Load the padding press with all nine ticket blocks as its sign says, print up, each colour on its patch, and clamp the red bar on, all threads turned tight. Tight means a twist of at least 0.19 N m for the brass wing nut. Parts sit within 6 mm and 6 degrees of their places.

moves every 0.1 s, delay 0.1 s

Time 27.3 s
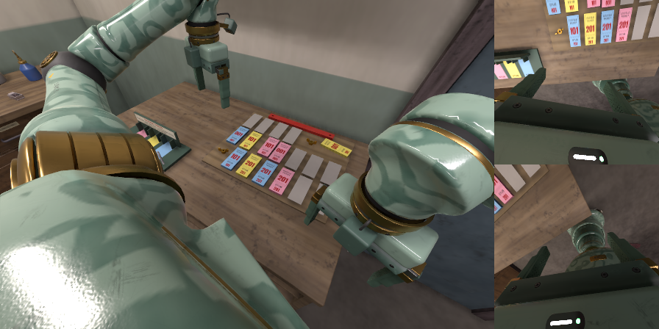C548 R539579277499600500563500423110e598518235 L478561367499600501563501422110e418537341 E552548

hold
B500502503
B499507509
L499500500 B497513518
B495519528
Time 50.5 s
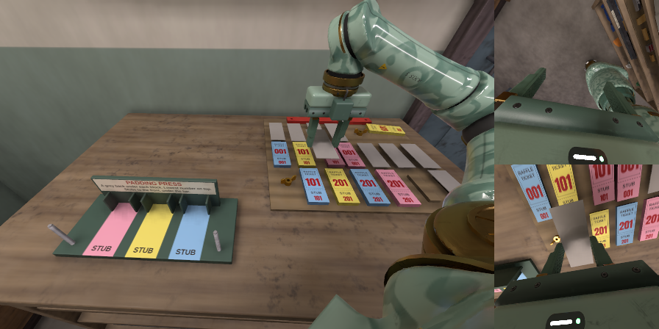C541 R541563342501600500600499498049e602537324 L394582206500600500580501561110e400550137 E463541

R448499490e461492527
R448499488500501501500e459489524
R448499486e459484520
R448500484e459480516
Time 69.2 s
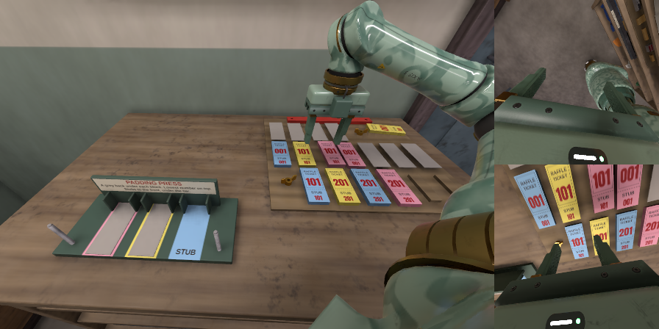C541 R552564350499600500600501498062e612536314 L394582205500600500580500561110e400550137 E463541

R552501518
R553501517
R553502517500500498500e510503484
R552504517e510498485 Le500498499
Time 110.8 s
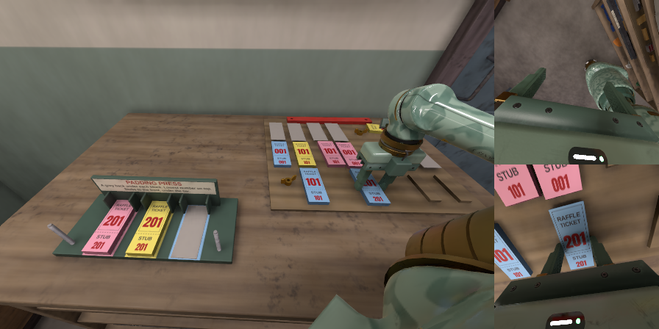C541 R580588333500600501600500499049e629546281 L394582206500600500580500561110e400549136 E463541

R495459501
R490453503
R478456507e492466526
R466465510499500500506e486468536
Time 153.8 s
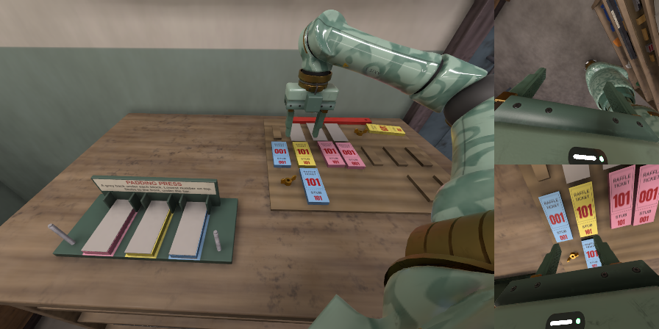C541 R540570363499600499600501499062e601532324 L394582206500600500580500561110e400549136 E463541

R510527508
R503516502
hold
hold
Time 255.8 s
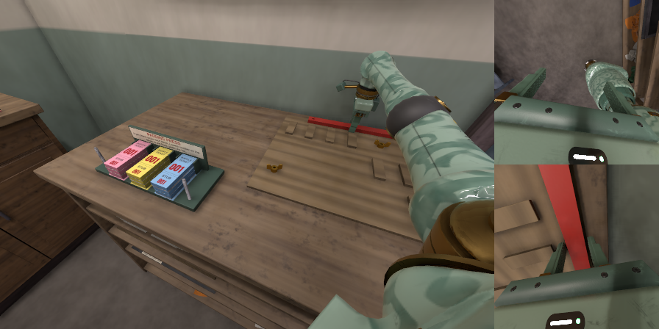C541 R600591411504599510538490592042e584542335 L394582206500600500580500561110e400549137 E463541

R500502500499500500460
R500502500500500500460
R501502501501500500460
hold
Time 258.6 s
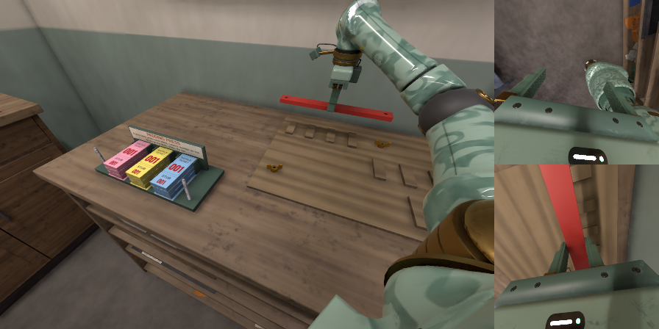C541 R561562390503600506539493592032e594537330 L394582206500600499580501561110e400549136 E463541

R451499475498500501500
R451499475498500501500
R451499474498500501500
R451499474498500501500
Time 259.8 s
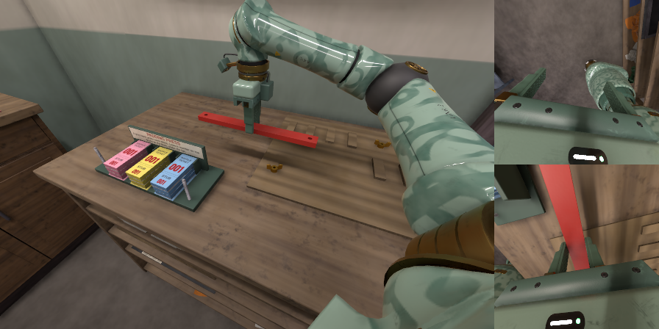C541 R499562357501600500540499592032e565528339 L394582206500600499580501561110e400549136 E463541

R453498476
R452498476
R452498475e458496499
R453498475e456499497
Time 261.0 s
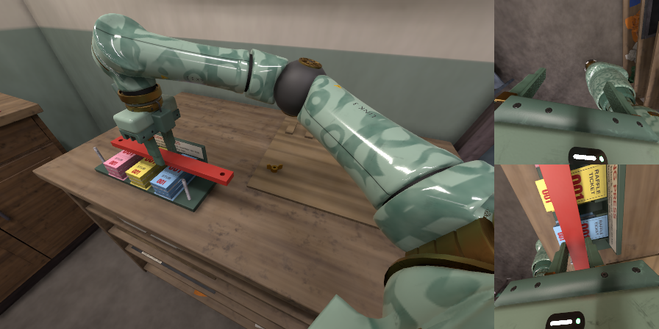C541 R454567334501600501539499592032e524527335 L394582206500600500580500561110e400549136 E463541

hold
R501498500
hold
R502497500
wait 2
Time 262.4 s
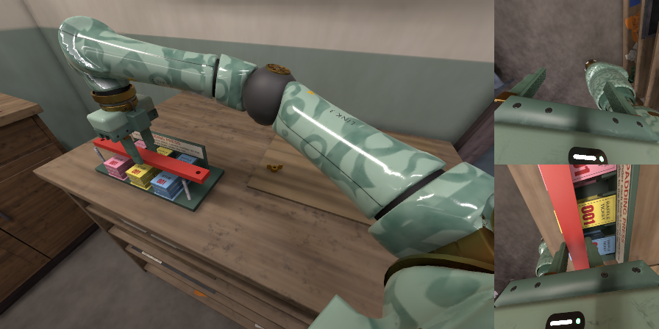C541 R438568336501600500539499592032e507528326 L394582206500600500580501561110e400549136 E463541

R479502502
R487503501
R495504500
R499504500
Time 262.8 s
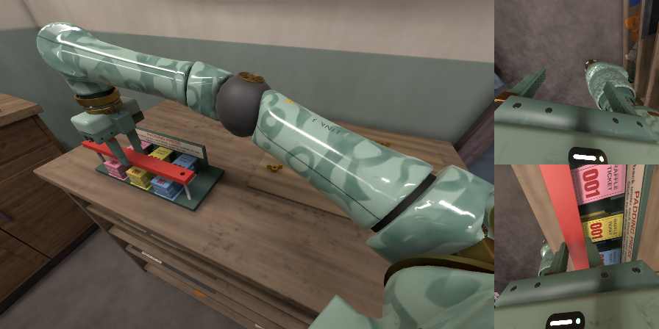C541 R431571336501600501539499592032e501529320 L394582206500600500580500561110e400549136 E463541

R500504500
R501505499
R501506499
R501509500
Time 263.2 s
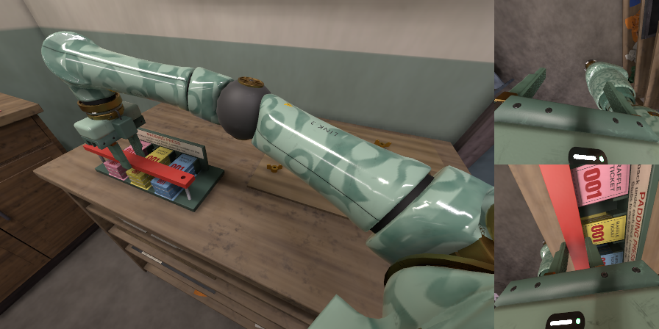C541 R431574336501600501539499592032e501531321 L394582206500600500580500561110e400549136 E463541

R501511500
R501510499
R501507499
hold
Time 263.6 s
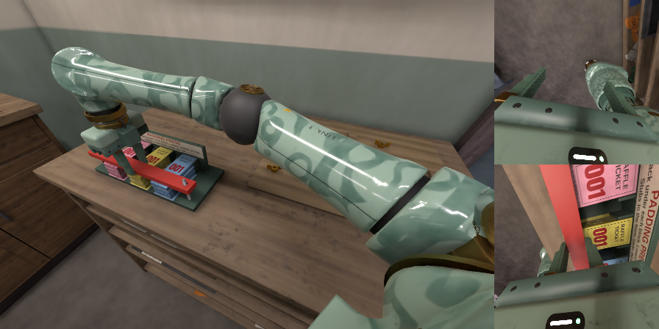C541 R431578336501600501539499592032e501534321 L394582206500600500580500561110e400549136 E463541

hold
hold
R500500499500500501514
hold
R500499500
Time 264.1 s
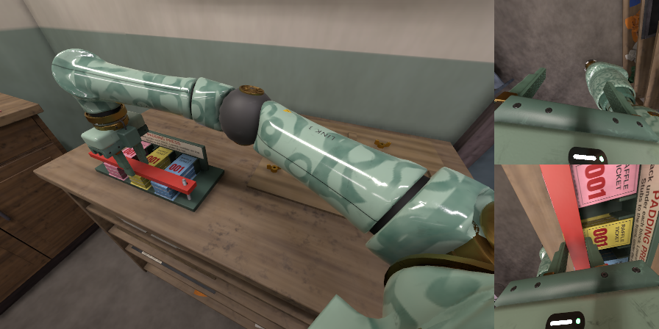C541 R431579336500600501539499592046e501534322 L394582206500600500580500561110e400549136 E463541

R501496500
R501484499
R504472500500499500520
R517467503500496500500
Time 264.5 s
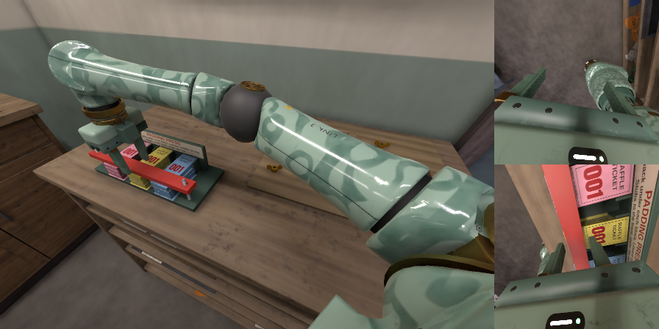C541 R432572336500600501539499592066e502530321 L394582206500600500580500561110e400549136 E463541

R532469507500492500500
R545480511499488500500
R552493512499486499500
R555499512499486499500
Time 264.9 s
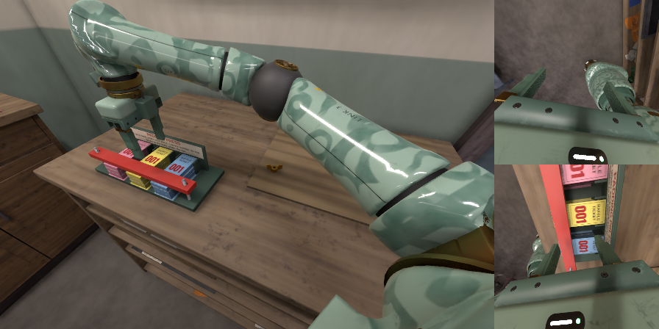C541 R449563341500600501523499597066e519527333 L394582206500600500580500561110e400549136 E463541

R555500512499485499500e552509520
R555500512499485499500e550510515
R555501512499485499500e550509511
R556501512499485499500
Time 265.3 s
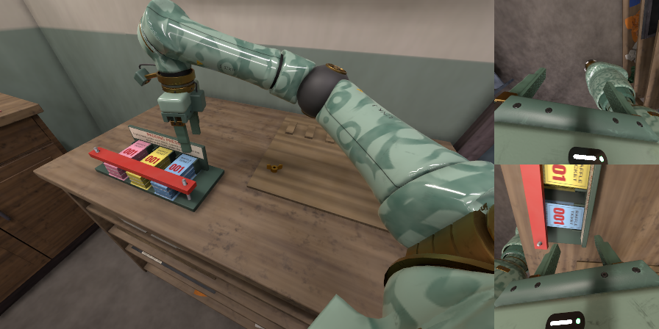C541 R472563347499600501501499600066e542531340 L394582206500600500580500561110e400549136 E463541

R556501512500485499500e552501503
R555500512500485499500
R555500512499484499500
R556500513499484499500e548500492
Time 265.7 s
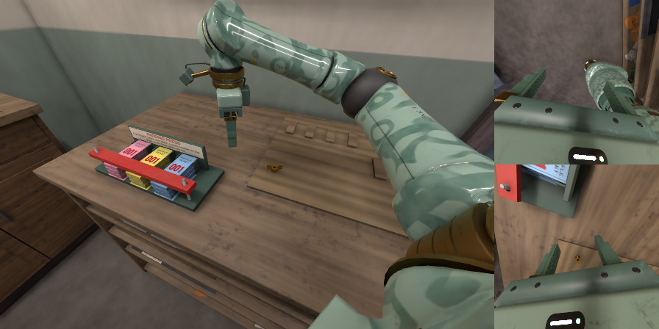C541 R496563352499600501478499598066e564533340 L394582206500600500580500561110e400549136 E463541

R555500512499484499500e546499489
R555500511500484499500e545499486
R555500512500484499500
R555500512499486499500
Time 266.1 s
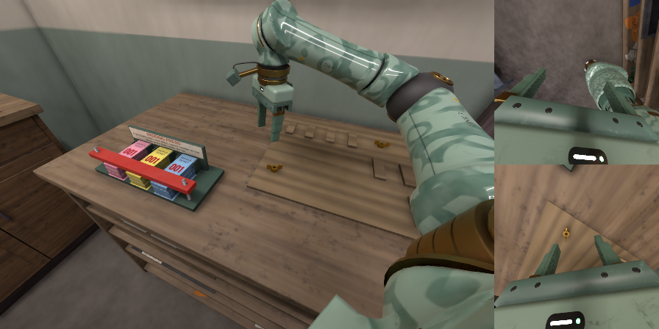C541 R520563358499600501455499589066e584533334 L394582206500600500580500561110e400549136 E463541

R555500512499487499500
R555500512500487499500
R553500512500488499500
R554500512500488499500
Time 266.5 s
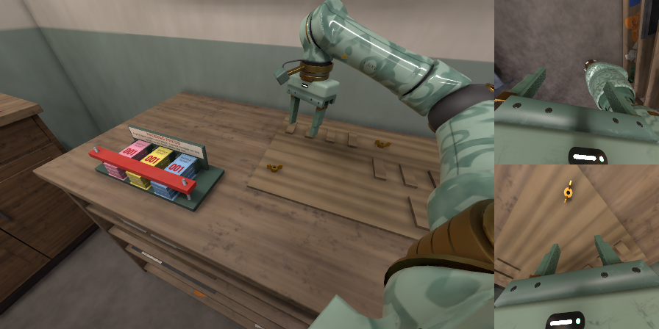C541 R543563364500600500439500579066e599535326 L394582206500600500580500561110e400549136 E463541

R554500512500488500500
R554499512500487500500
R554499512500487499500
R554500512500487499500
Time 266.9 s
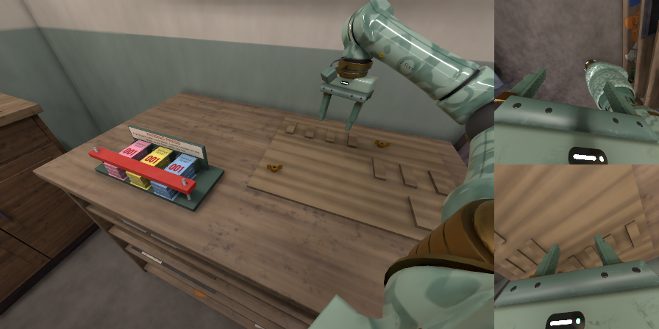C541 R567563370500600500425500566066e609535317 L394582206500600500580500561110e400549136 E463541

R554500512500486499500
R554499512500486499500
R554500512500486500500
R553503512500485500500
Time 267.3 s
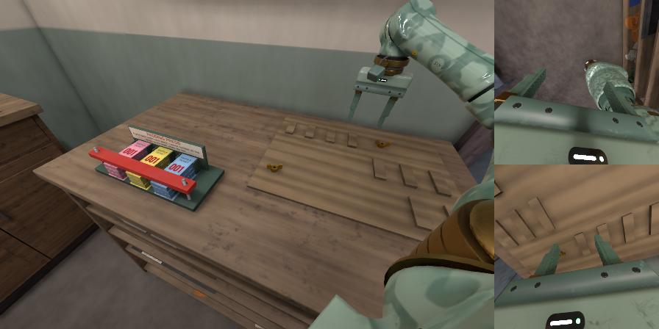C541 R590563376499600499413500548066e613535313 L394582206500600500580500561110e400549136 E463541

R551508511501485499500
R545518510501487499500
R536528508500491499500
R523530505501495499500
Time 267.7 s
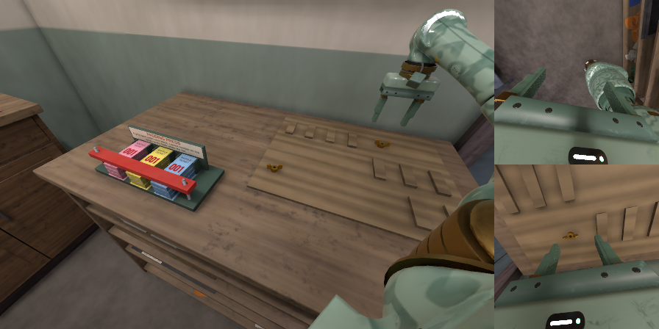C541 R610571380500600499405500531066e615536311 L394582206500600500580500561110e400549136 E463541

R510525503
R502515501
hold
hold
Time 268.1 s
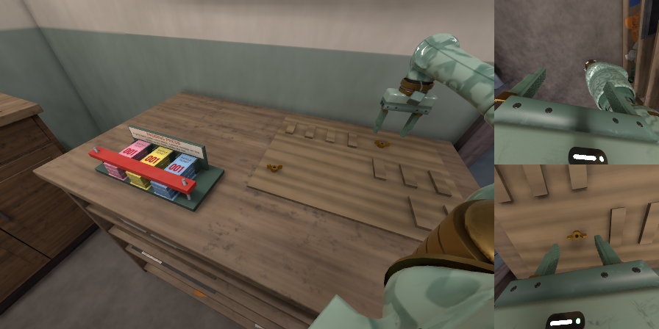C541 R612578381500600500405500530066e616536309 L394582206500600500580500561110e400549136 E463541

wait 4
R499500500
hold
hold
hold
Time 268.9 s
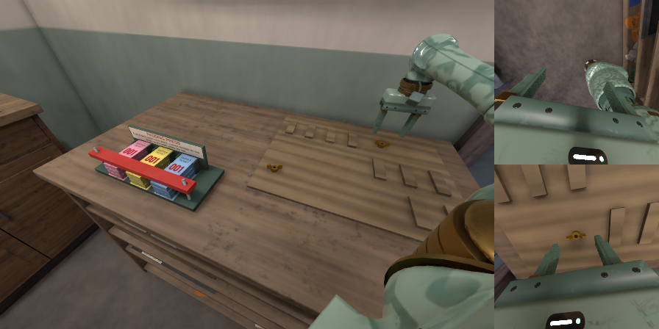C541 R612578381500600500405500530066e616536309 L394582206500600500580500561110e400549136 E463541

R501507499499504500496
R502514499499507500500
R502519500500505500500
R501520500
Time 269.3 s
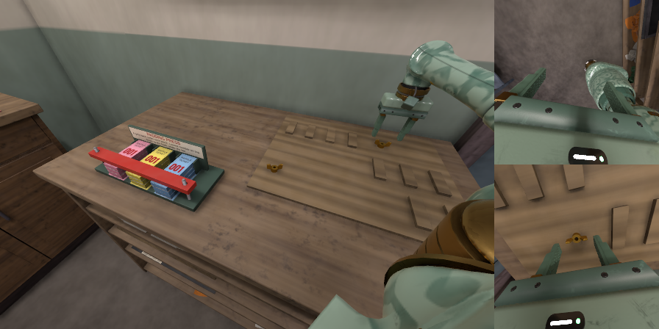C541 R612584381500600500407500536062e616536309 L394582206500600500580500561110e400549136 E463541

R500517499
R500511499
R500505500
hold
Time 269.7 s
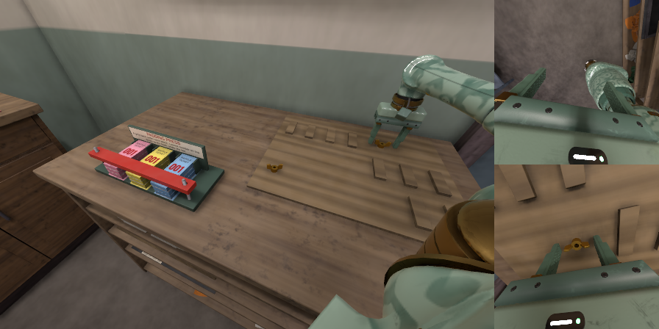C541 R612589381500600500407500537062e616536309 L394582206500600500580500561110e400549136 E463541

hold
R500499500500500500460
R500499500500500500460
R500500500500500500460
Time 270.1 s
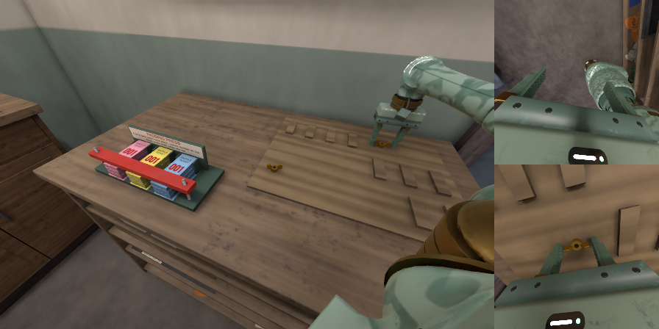C541 R612589381500600500407500537045e616536309 L394582206500600500580500561110e400549136 E463541

R501500499500500500490
R501497499500500500490
R500485500500501500490
R499471500
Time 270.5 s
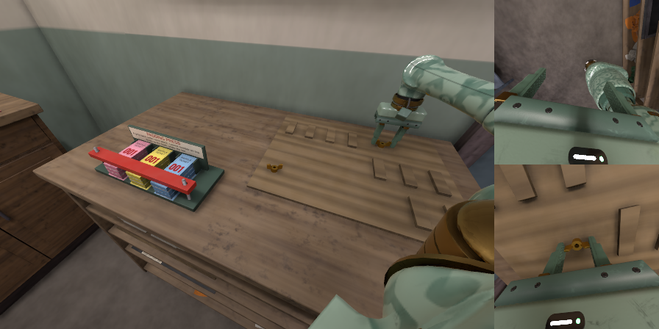C541 R612587381500600500407500537045e616536309 L394582206500600500580500561110e400549136 E463541

R496458498500500500500
R492450496
R480454492500498500500
R467464487500496500500
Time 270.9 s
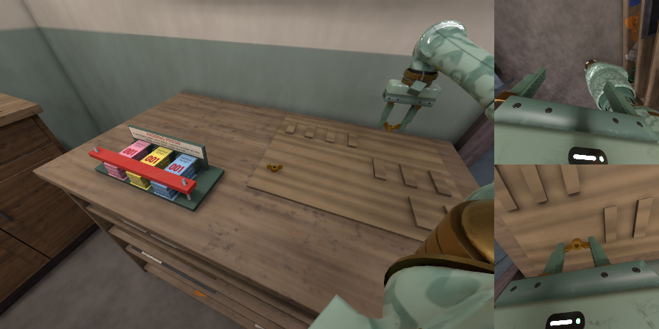C541 R608568379500600500407500536045e615535310 L394582206500600500580501561110e400549136 E463541

R457478482499495500500
R451490479499495501500
R449497478499495501500
R448500477499494501500
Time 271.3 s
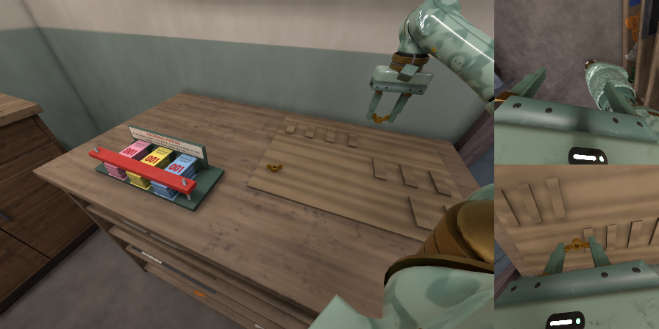C541 R588561371501600500404500529045e616534309 L394582206500600499580501561110e400549136 E463541

R448501477499494501500
R448500477499494501500
R447500478499494501500
R447500478499495501500
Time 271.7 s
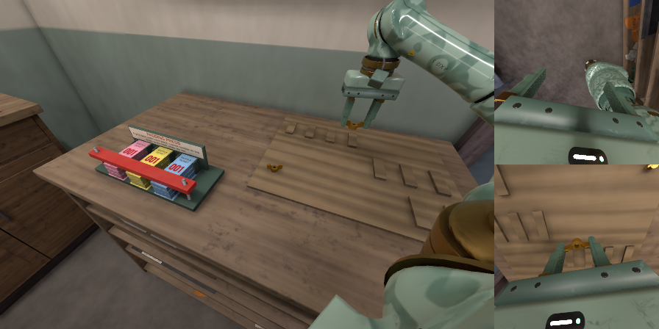C541 R566561361500600500402500520045e613534313 L394582206500600500580501561110e400549136 E463541

R447501477500494501500
R448500477500494500500e479501521 Le499500500
R448500477499494500500
R447499477499494501500e473496524
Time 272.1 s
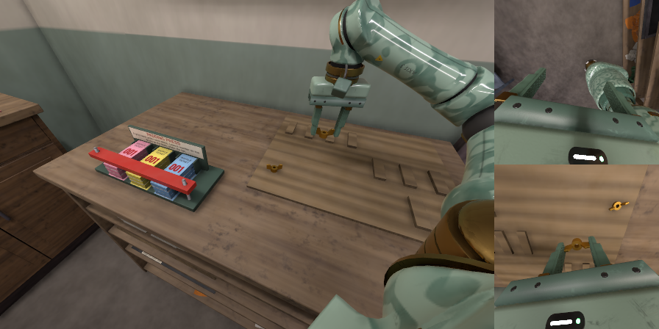C541 R544562351501600500401501512045e603536323 L394582206500600500580501561110e400549137 E463541

R448501477499493501500e470493523
R449499478500494501500e466489522
R448499477500495501500e464488521
R448499477500495501500
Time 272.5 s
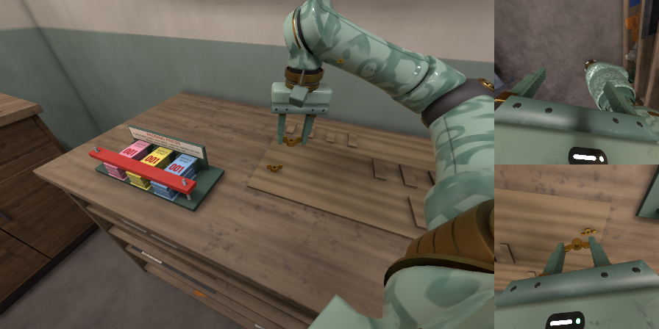C541 R521562341500600500400500503045e589531332 L394582206500600500580501561110e400549137 E463541

R448500478500495501500
R448500477499496501500
R448500477499496501500
R448500477500495501500
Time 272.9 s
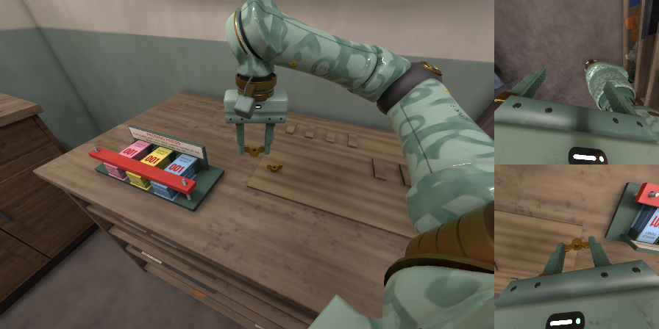C541 R499562331500600500400500496045e568528339 L394582206500600499580501561110e400549137 E463541

R448500477500495500500
R449500478500495501500
R449500478500495501500
R451501478500495501500e448503495
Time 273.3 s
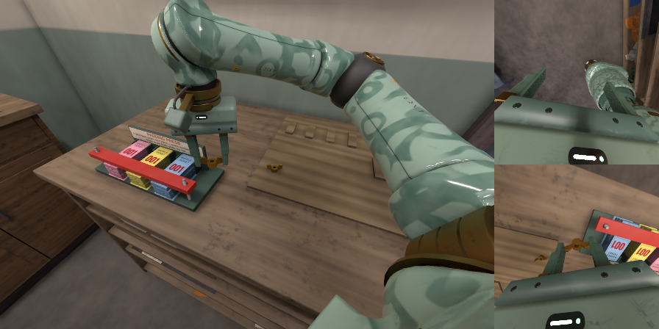C541 R477562321501600500401501488045e544525340 L394582206500600499580501561110e400549137 E463541

R463506484500496501500
R477511490
R490509495
hold
